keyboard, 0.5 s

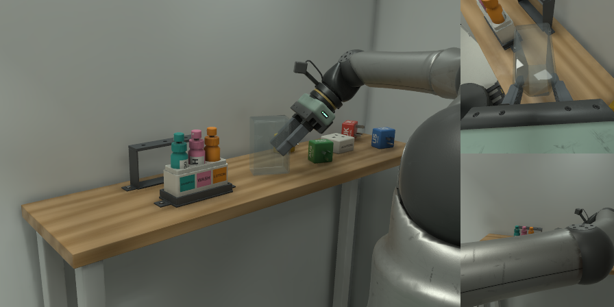R 108 275 1015, -69 72 -10, -16 -1 99, 47. Camera 343, 0 28 96, 100 -1 0

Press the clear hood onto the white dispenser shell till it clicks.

> a34 r74 s24 i14 q3 l19 x9
